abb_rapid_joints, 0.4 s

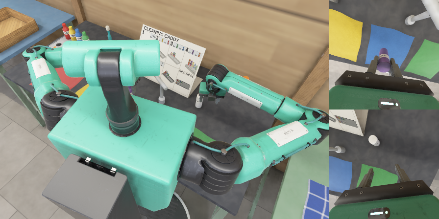R joints 78 44 -84 121 -110 86 -117, 518 -149 187, 20 6 -98, 23 -97 -1, 64. L joints 73 57 -78 130 81 -94 67, 433 230 195, 0 -1 -100, -8 -100 1, 35. Torso joints 686. Base. Camera -199 -207 1008, 57 23 -79, 37 -93 0
T_ROB_R: MoveAbsJ [77.5,44.4,-84.3,121.0,-109.8,85.7,-117.3], vmax, fine, tool0;
T_ROB_R: g_MoveTo 64.3;
T_ROB_L: MoveAbsJ [72.6,57.0,-77.5,130.0,81.4,-94.0,67.1], vmax, fine, tool0;
T_ROB_L: g_MoveTo 35.0;
Set_torso [686.0];
Set_base [0.0,0.0,0.0];

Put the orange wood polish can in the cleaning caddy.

T_ROB_R: MoveAbsJ [77.6,46.6,-83.4,109.7,-108.4,83.3,-125.4], vmax, fine, tool0;
T_ROB_L: g_MoveTo 0.4;
Set_base [0.0,-0.1,0.0];
